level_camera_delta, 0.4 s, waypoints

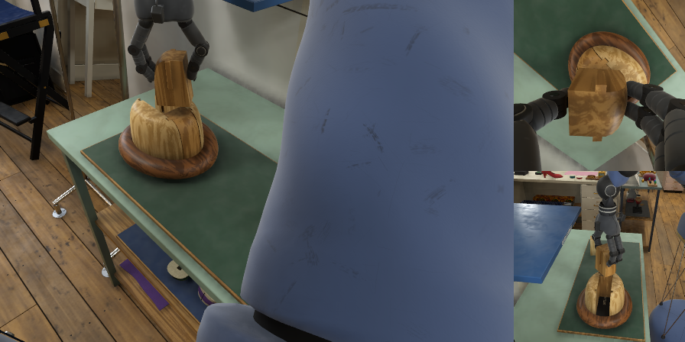R -159 375 726, 1 100 0, -100 1 2, 61, tips 0 -42 176, 15 41 178, -15 41 178. Camera 626, 4 67 74, 100 -6 0

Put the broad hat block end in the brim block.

R449503544501569501486t500524494i500481496m500481496
